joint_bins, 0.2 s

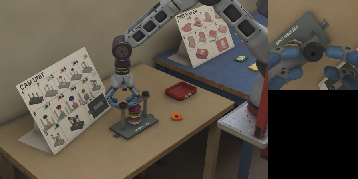R joints -46 38 95 0 47 -8, 701 431 904, 0 0 -100, 59 81 0, 35, tips 18 -25 131, 18 25 131, -18 24 130, -18 -24 130. Torso joints 394. Base. Camera -291 1374 1746, 61 -62 -49, -71 -70 1

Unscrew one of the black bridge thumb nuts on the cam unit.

128 125 134 128 125 220 70 128 128 128 128 128 128 128 128 128 128 128 128 128 128 128 128
